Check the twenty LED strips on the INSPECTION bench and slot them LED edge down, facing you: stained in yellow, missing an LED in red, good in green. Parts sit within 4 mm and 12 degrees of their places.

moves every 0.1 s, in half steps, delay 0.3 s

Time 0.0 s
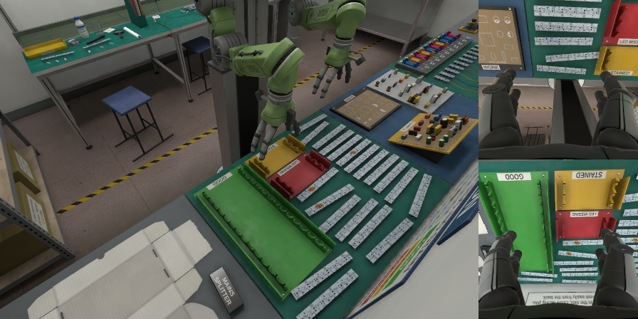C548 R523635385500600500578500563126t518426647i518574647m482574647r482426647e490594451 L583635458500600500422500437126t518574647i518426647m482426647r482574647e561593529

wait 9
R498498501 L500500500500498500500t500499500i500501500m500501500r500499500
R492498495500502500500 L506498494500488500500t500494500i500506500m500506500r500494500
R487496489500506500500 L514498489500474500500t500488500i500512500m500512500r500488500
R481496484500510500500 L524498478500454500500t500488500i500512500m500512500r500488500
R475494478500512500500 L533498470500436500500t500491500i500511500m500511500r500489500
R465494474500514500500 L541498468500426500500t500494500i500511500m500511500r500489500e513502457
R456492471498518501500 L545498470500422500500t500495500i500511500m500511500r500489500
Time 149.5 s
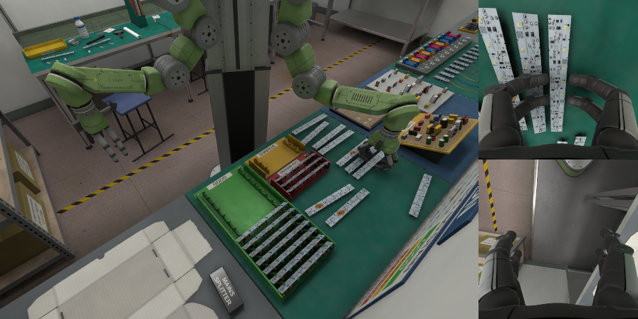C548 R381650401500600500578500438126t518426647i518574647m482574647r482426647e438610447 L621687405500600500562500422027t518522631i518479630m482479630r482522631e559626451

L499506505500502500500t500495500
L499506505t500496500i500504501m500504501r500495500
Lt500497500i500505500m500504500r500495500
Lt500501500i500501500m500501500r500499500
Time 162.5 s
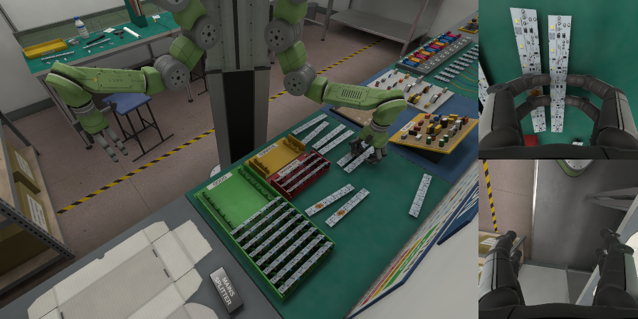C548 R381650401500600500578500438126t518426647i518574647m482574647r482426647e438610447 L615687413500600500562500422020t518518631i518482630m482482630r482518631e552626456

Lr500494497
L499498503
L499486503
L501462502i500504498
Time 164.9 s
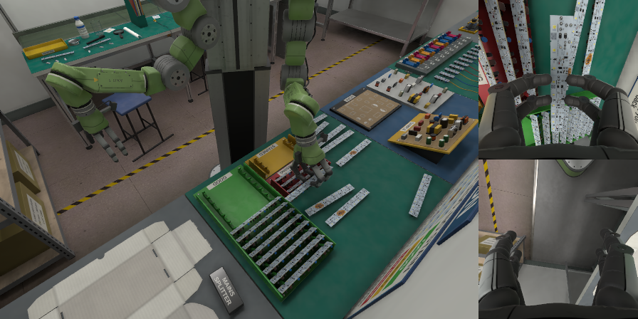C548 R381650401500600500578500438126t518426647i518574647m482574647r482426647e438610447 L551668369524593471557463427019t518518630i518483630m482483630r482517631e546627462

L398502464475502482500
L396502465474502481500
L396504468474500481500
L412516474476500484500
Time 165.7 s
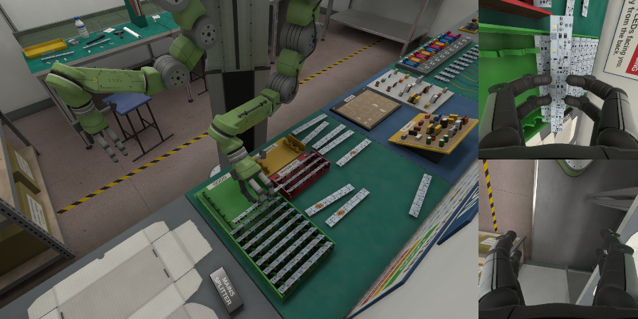C548 R381650401500600500578500438126t518426647i518574647m482574647r482426647e438610447 L510670354546569444543428446019t518518630i518483630m482483630r482517631e534628447

L504510502
L504502502
hold
hold
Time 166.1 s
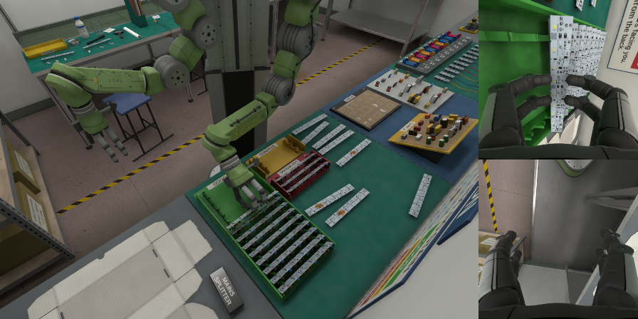C548 R381650401500600500578500438126t518426647i518574647m482574647r482426647e438610447 L507676353547567442541425448019t518518630i518483630m482483630r482517631e531628445

L499506505499500503500
L496512512
L495514515
L494514513
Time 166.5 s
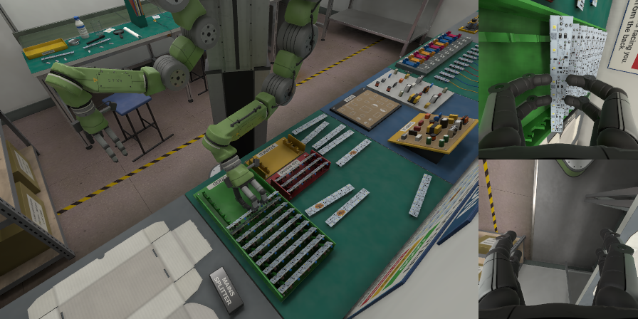C548 R381650401500600500578500438126t518426647i518574647m482574647r482426647e438610447 L507677353547567442542425448019t518518630i518483630m482483630r482517631e531628445

L493512511
L494514513501500502500t500496498i500506497
L496510509i500504498
Li500502499m500506496
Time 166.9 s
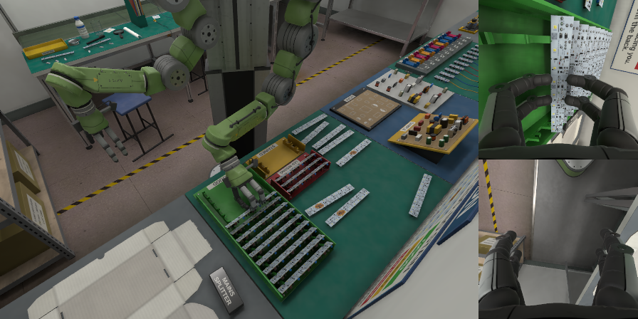C548 R381650401500600500578500438126t518426647i518574647m482574647r482426647e438610447 L506680355546567442542426448019t518519631i518484630m482483630r482518631e531629446

hold
hold
hold
hold
hold
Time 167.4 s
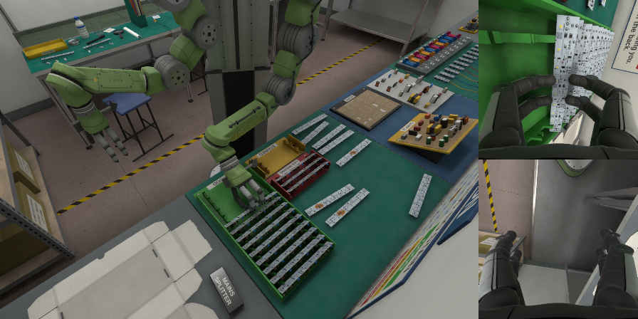C548 R381650401500600500578500438126t518426647i518574647m482574647r482426647e438610447 L505680355546567441543426448017t518521631i518489627m482484629r482519632e531629446

L502500503m500505498
L506494499500500500500
L507488493
L511484491t500495497m500508496r500492496
L511484491t500495498i500503499m500510496r500491496
L510486494t500496499i500504499r500495499
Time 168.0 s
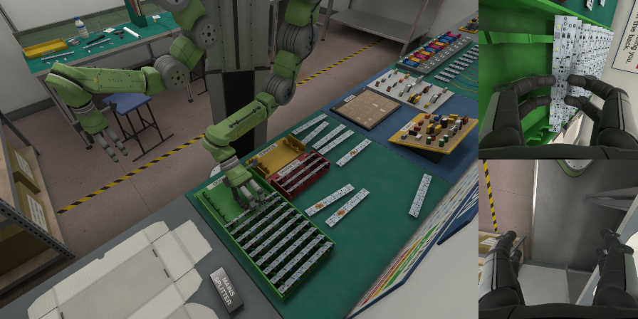C548 R381650401500600500578500437126t518426647i518574647m482574647r482426647e438610447 L506680355546567442542426448014t518519630i518489627m482482631r482516630e531629446

L507492496t500500503i500498504m500498504r500502504
Lt500498503i500501504m500500504r500500504
Lt500497502i500501503m500501503r500499503
Lt500495501i500504501m500504501r500496501
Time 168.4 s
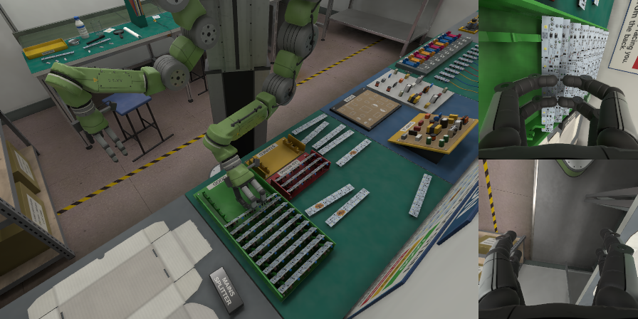C548 R381650401500600500578500437126t518426647i518574647m482574647r482426647e438610447 L507677353546567441542426448005t518512628i518492627m482492627r482507627e532628445

Lt500495500i500505500m500504501r500496500
Lt500495500m500504500
L502496503t500500499i500501499m500501499r500499499
L499494505t500498499i500504498m500504498r500495498
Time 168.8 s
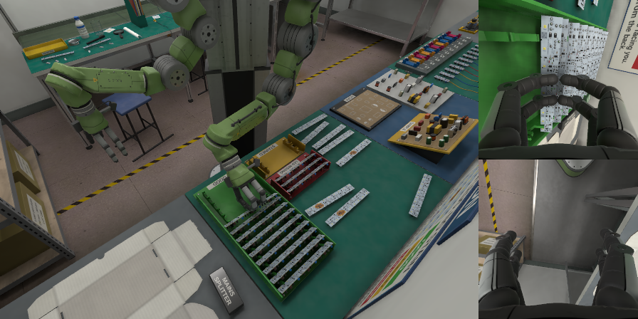C548 R381650401500600500578500438126t518426647i518574647m482574647r482426647e438610447 L507677353546567441542426448001t518509631i518493631m482492630r482507631e532628445

L497494507t500498498
L497494507i500505498m500505498r500494498
L499494505i500503498m500504498r500496498
hold
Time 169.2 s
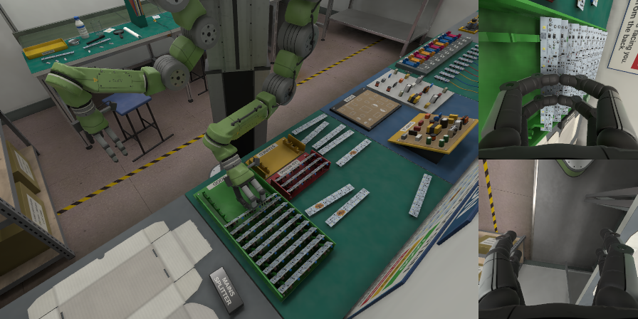C548 R381650401500600500578500438126t518426647i518574647m482574647r482426647e438610447 L507676353546567442543426448000t518508631i518494631m482493630r482506631e532628446

Lm500504498
Lm500503498
hold
L500502504500502500500t500501499i500500499m500500498r500500498
L497504507502504499500t500508500i500492500m500493500r500509499
L496508509502506499500t500514501i500484501m500486501r500516500
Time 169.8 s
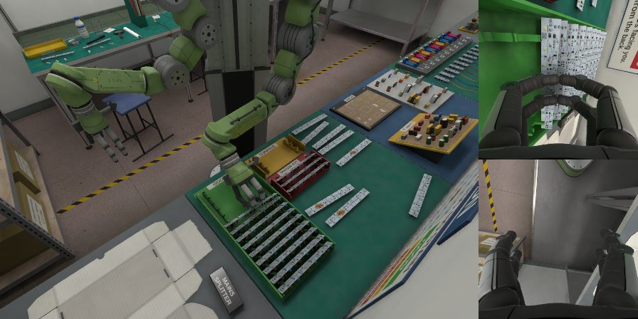C548 R381650401500600500578500438126t518426647i518574647m482574647r482426647e438610447 L506676354546567442542426448000t518507630i518495630m482493631r482505631e532628446

L496508509502508499500t500514502i500484501m500485501r500516501
L496508509502508499500
L495508508502506499500t500503500r500505500
L499506505500504500500m500499500
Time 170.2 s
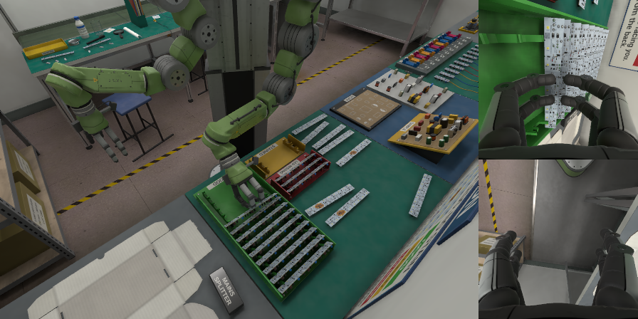C548 R381650401500600500578500438126t518426647i518574647m482574647r482426647e438610447 L506677355544567441540426446016t518517631i518485631m482485631r482515630e532629446

hold
hold
hold
hold
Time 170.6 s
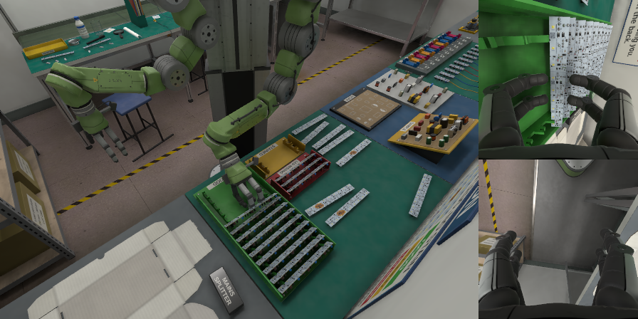C548 R381650401500600500578500438126t518426647i518574647m482574647r482426647e438610447 L505678356542567439538426444029t518523631i518478631m482477631r482522631e533629448

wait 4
L504504500
L507508496
L509510495
L509508495
L505504497499500498500
hold
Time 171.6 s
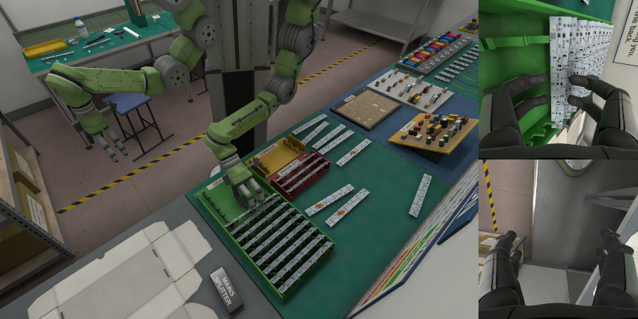C548 R381650401500600500578500438126t518426647i518574647m482574647r482426647e438610447 L505679355542567440538426444029t518522631i518478631m482478631r482522631e533629448

L501500502500500500500
hold
Lm500499500
hold
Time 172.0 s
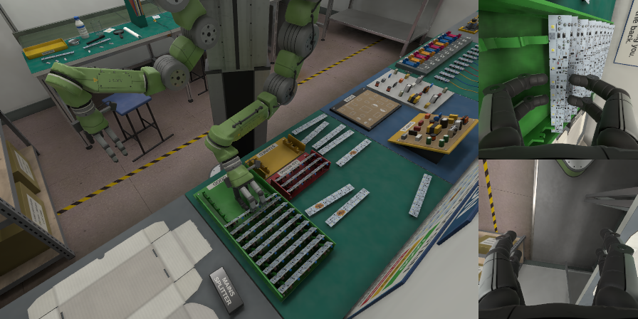C548 R381650401500600500578500438126t518426647i518574647m482574647r482426647e438610447 L506680354543567439537426444029t518522631i518478631m482478631r482522631e533629447

hold
Lt500494500i500505500m500505500r500495500
L501498502
Li500505500m500505500r500495500
Lt500502499i500505500m500505500r500495500
L501500502t500502499i500501499m500501499r500499499
Lt500499498i500504498m500504498r500496498
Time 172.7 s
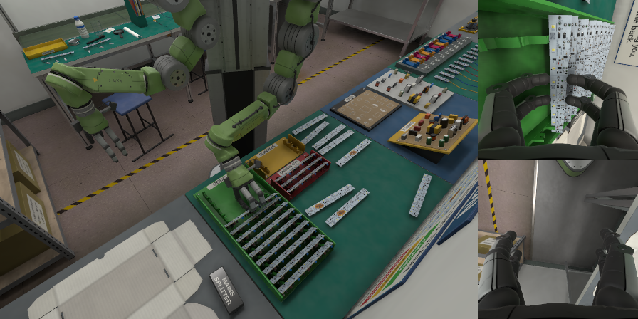C548 R381650401500600500578500438126t518426647i518574647m482574647r482426647e438610447 L506681354543567440537426444021t518518631i518481631m482482631r482519631e533629447

Li500505497m500505497r500494497
L504498502r500494497
Lt500498499i500506497m500506497r500493497
Lt500497499m500507497r500493497
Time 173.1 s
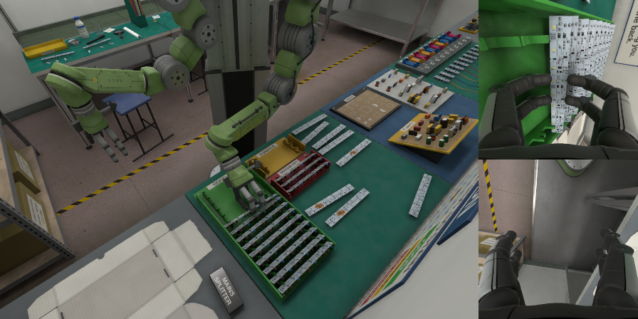C548 R381650401500600500578500438126t518426647i518574647m482574647r482426647e438610447 L506681354543567439537426444020t518519630i518483631m482483630r482518631e533629447

L503496501t500496498i500507496m500508496r500492496
L505492497
L507488496501496502500
L505486497502492503500
L503486498503490505500i500508496
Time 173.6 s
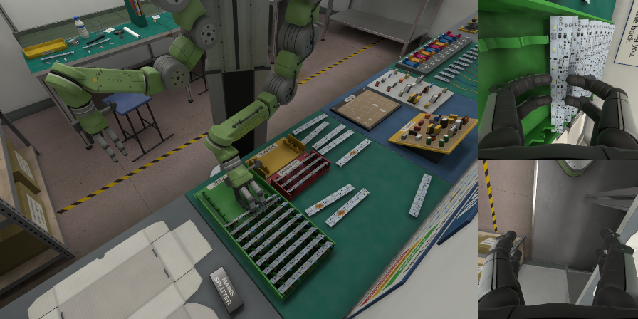C548 R381650401500600500578500438126t518426647i518574647m482574647r482426647e438610447 L506680354543567439537426444019t518518630i518483630m482483630r482518630e533629447

L503488498503490505500
L503492501
hold
hold
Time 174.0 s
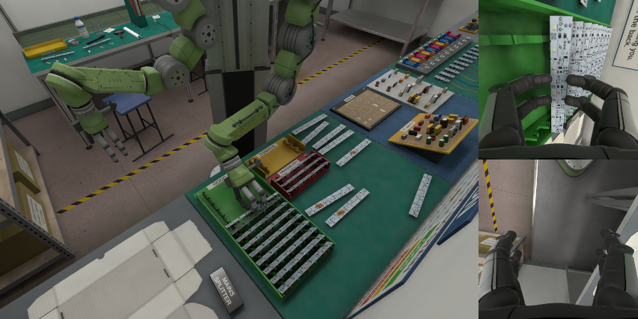C548 R381650401500600500578500438126t518426647i518574647m482574647r482426647e438610447 L507678353544568442540427445019t518518630i518483630m482483630r482518630e532628446

hold
L501498502
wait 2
L499502505499498498500
L496508509499496498500
L494512513
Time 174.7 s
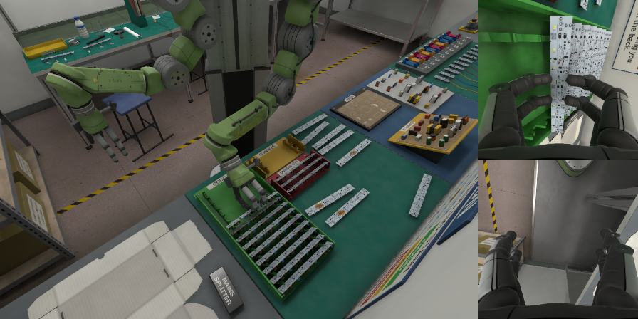C548 R381650401500600500578500438126t518426647i518574647m482574647r482426647e438610447 L507677353545570444543428445019t518518630i518483630m482483630r482518630e531628445

L493512511
L495512510
L496510509
L498506508
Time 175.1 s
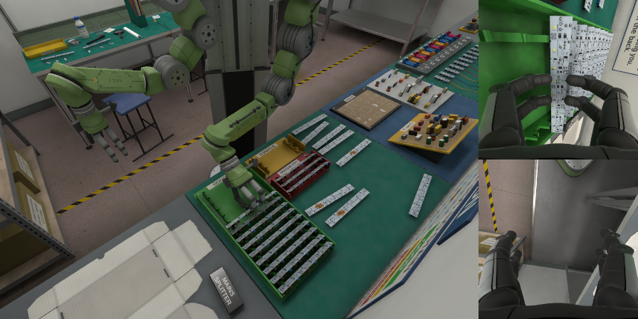C548 R381650401500600500578500438126t518426647i518574647m482574647r482426647e438610447 L506679355546569445544428446019t518518630i518483630m482483630r482518630e530628445

hold
hold
hold
L501500502
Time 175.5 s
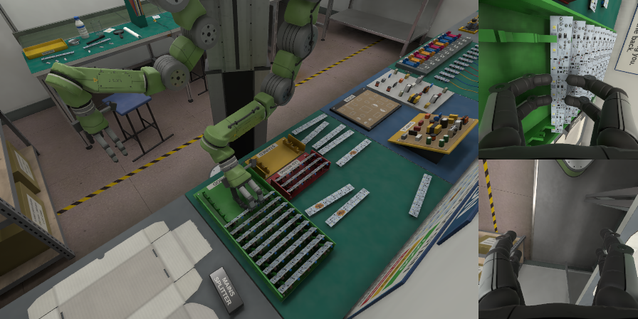C548 R381650401500600500578500438126t518426647i518574647m482574647r482426647e438610447 L505681356546569445544428446019t518518630i518484630m482483630r482518630e530628445

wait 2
Lt500497498i500505497m500506497r500494498
L499500503t500499499i500502499m500502499r500498499
Lt500501500i500499500m500499500r500501500
L499498503t500501500i500498500m500498500r500501500
L495490508t500502500i500497500m500497500r500502500
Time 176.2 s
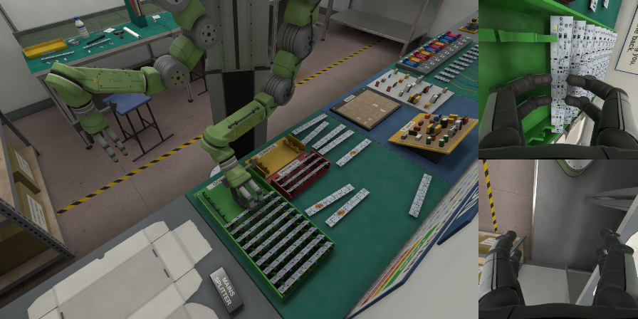C548 R381650401500600500578500438126t518426647i518574647m482574647r482426647e438610447 L505681356546569445544428446019t518519630i518484630m482484630r482518630e530628445

L491476512t500503500i500496500m500496500r500502500
L491450515t500506500i500493500m500493500r500506500
L500432516501500502500t500510501i500488500m500488500r500511500
L537434515509500506500t500513505i500484506m500484506r500515506
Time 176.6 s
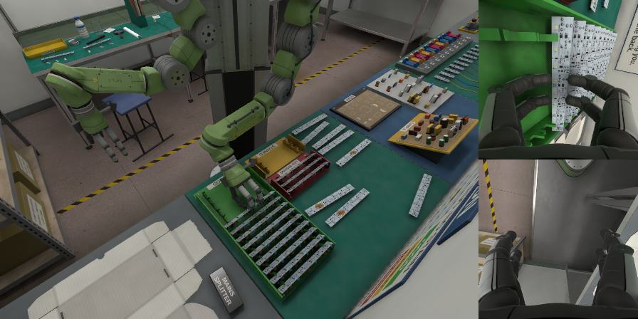C548 R381650401500600500578500438126t518426647i518574647m482574647r482426647e438610447 L504680357546569445544428446023t518520630i518482630m482482630r482520631e530628445

L580450512516500511500t500514511i500486511m500482513r500518513
L607470510519498516500t500516515i500483515m500483515r500518515
L614484510520498518500t500516511i500488509m500489509r500512509
L615492512522500517500i500488506m500491505r500509505
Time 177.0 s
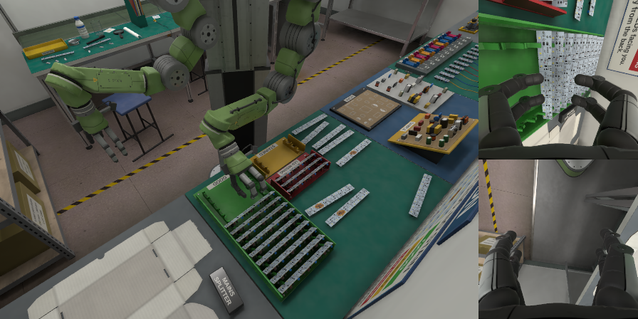C548 R381650401500600500578500438126t518426647i518574647m482574647r482426647e438610447 L507668360544573447546432443048t518532633i518469633m482468633r482532634e533628447

L613496513522500517500m500494502r500504501
L613498513522500517500r500503501
L612498511522500517500
L612496511522498517500
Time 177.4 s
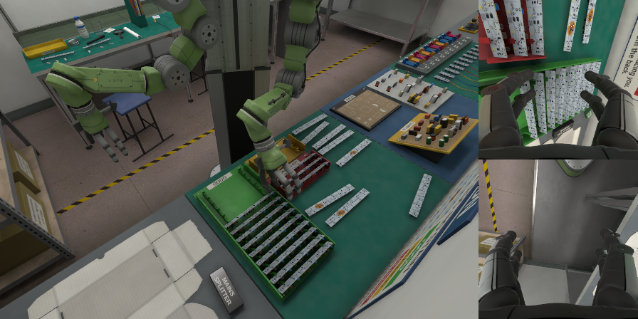C548 R381650401500600500578500438126t518426647i518574647m482574647r482426647e438610447 L528665361534584458553446435079t518549647i518454645m482454645r482548646e542628454

L615496512522498517500
L615498512522500517500
L615500512522500517500
L615498512522500517500
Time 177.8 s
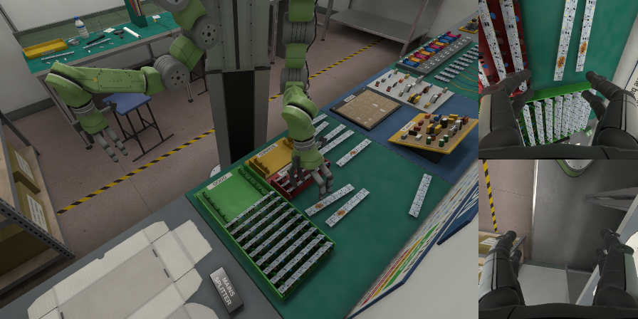C548 R381650401500600500578500438126t518426647i518574647m482574647r482426647e438610447 L553665364521594474559467427086t518551646i518449647m482449647r482551647e545627455

L612498511521500515500
L612500511520500514500
L612502511517500513500
L609504513515500512500
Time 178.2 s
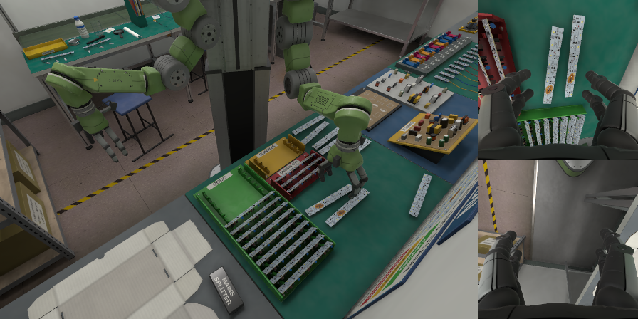C548 R381650401500600500578500438126t518426647i518574647m482574647r482426647e438610447 L576665366508599490562487423086t518551646i518449647m482449647r482551647e550624446

L602506513512500509500
L594508513510500505500
L586508511507500503500
L579510510
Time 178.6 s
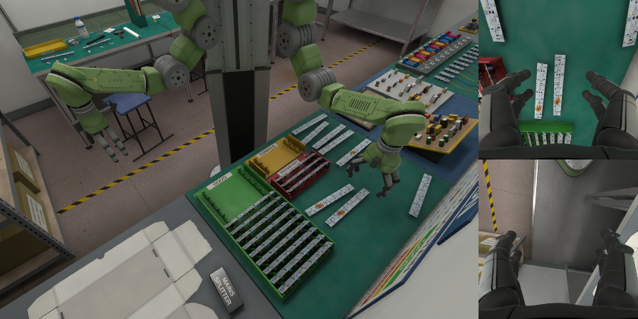C548 R381650401500600500578500438126t518426647i518574647m482574647r482426647e438610447 L599666368498600502563503422086t518551646i518449647m482449647r482551647e560618434

L573512509502500499500
L566512509
L564510508500500500500
L564510508
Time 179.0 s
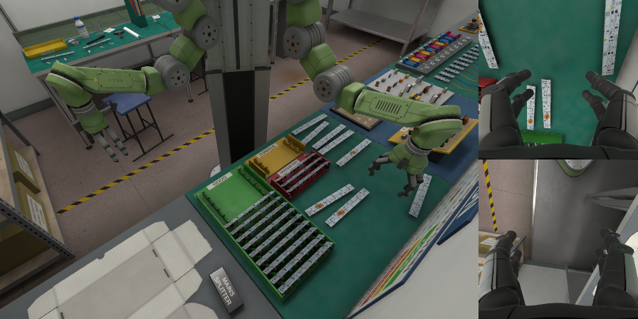C548 R381650401500600500578500438126t518426647i518574647m482574647r482426647e438610447 L617669370495600506562508422086t518551646i518449647m482449647r482551647e571614427

L564512508
L562512509
L559510508
L549508507
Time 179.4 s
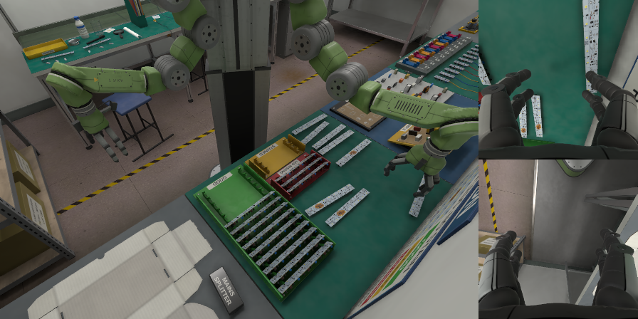C548 R381650401500600500578500438126t518426647i518574647m482574647r482426647e438610447 L629671371494600507562509422086t518551646i518449647m482449647r482551647e580610424

L534504505
L516502504
hold
hold
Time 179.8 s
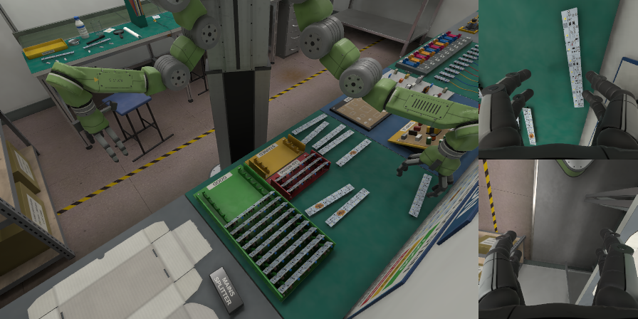C548 R381650401500600500578500438126t518426647i518574647m482574647r482426647e438610447 L642674373494600507562509422086t518551646i518449647m482449647r482551647e588606421

hold
hold
hold
hold
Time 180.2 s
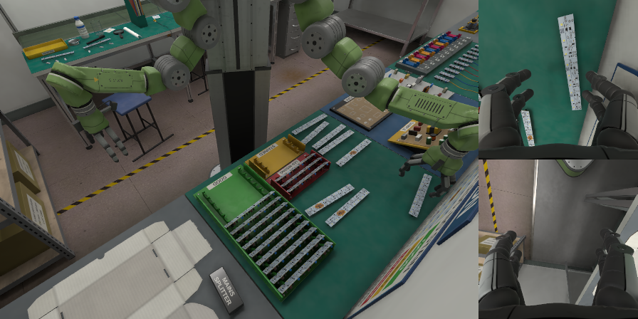C548 R381650401500600500578500438126t518426647i518574647m482574647r482426647e438610447 L643674373494600507562509422086t518551646i518449647m482449647r482551647e590605421

hold
L498496501
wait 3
L501510502
L501520502
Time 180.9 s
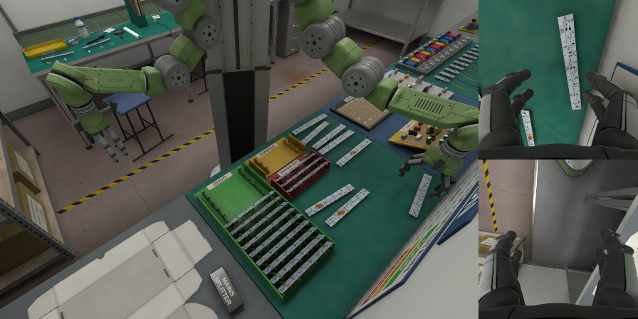C548 R381650401500600500578500438126t518426647i518574647m482574647r482426647e438610447 L643674373495600507562508422086t518551646i518449647m482449647r482551647e590605421

L501530502
L501534502
L499532505
L493524511
L485512518
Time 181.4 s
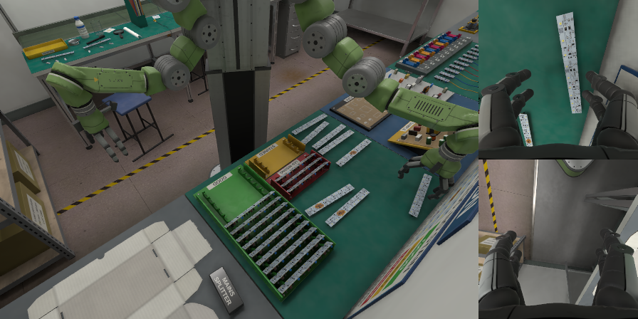C548 R381650401500600500578500438126t518426647i518574647m482574647r482426647e438610447 L643678373494600507562509422086t518551646i518449647m482449647r482551647e590605420

L481502523
L480498524
L482498520r500499500
L489498513
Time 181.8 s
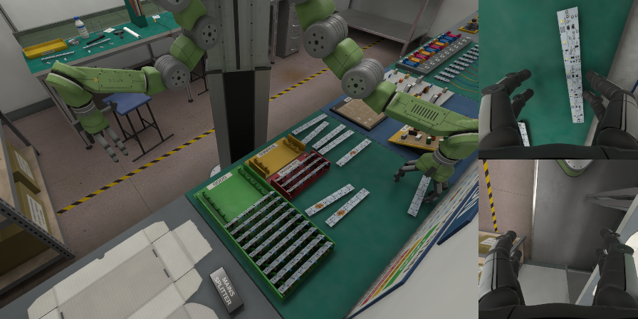C548 R381650401500600500578500438126t518426647i518574647m482574647r482426647e438610447 L643683374494600507562509422086t518551646i518449647m482449647r482551647e589607421

hold
Lr500498500
Lr500499500
hold
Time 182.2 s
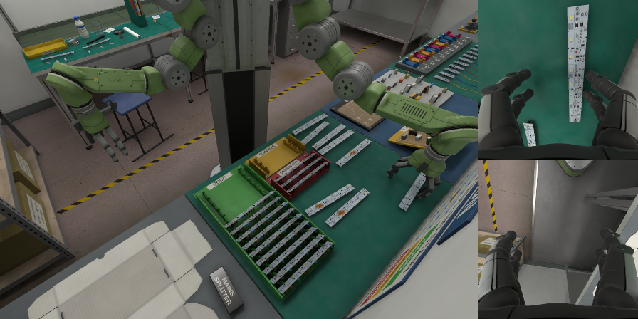C548 R381650401500600500578500438126t518426647i518574647m482574647r482426647e438610447 L639683378495600506563508422085t518550646i518449647m482449647r482551647e585611425

hold
L503488501t500495500i500505500m500505500r500494500
L508480498499500498500t500489494i500511494m500511494r500489493
L513476494496500498500t500489493i500512493m500512493r500488492
L516482495495500496500t500492492i500512487m500512487r500488486
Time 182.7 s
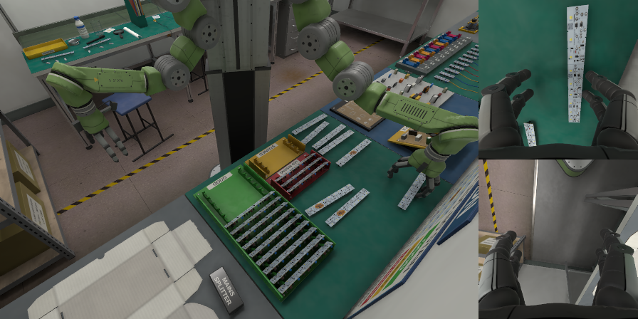C548 R381650401500600500578500438126t518426647i518574647m482574647r482426647e438610447 L639683378495600507562508422085t518550646i518449647m482449647r482550647e585611425

L517486494495500496500t500493492i500512488m500512488r500488489
L516490495495500496500t500489491i500511491m500511491r500489492
L514492496495500496500i500510496m500510496r500490497
L515496498r500494499
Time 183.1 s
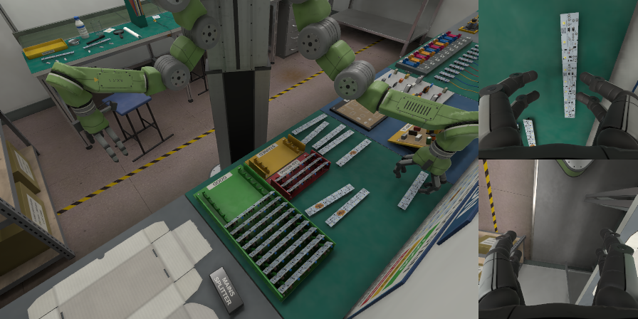C548 R381650401500600500578500438126t518426647i518574647m482574647r482426647e438610447 L642679377496600505563506422060t518539640i518463639m482463639r482537638e586610425

L515496498496500498500t500497499i500505500m500505500r500495500
L512494497495500496500t500497500i500503500m500503500
L506496499t500494500
Lt500500499i500504499m500505499r500496499
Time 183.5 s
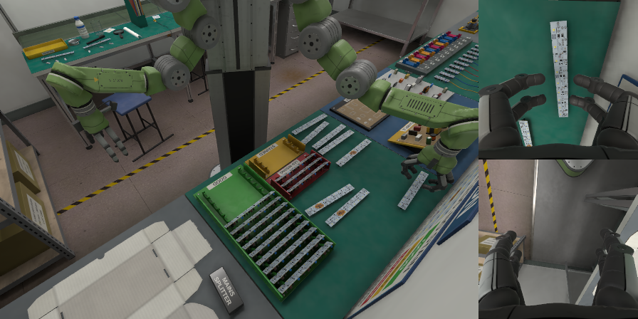C548 R381650401500600500578500438126t518426647i518574647m482574647r482426647e438610447 L645678376499600502563502422039t518528631i518474631m482474631r482526631e588609425

L499498503t500499500i500501500m500501500r500499500
Lt500500499i500502499m500502499r500498499
Lt500497500i500499500m500498500r500502500
hold
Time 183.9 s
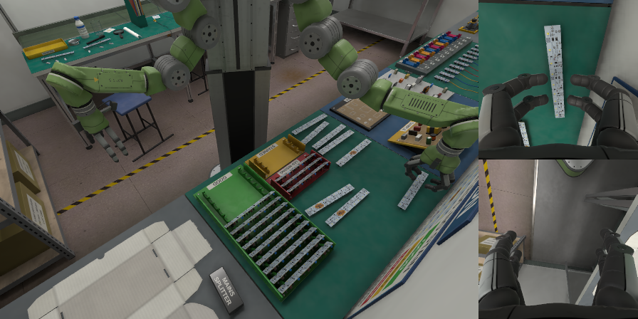C548 R381650401500600500578500438126t518426647i518574647m482574647r482426647e438610447 L647678375500600500563500422030t518524631i518478631m482478631r482522631e588609425

hold
hold
hold
hold
hold
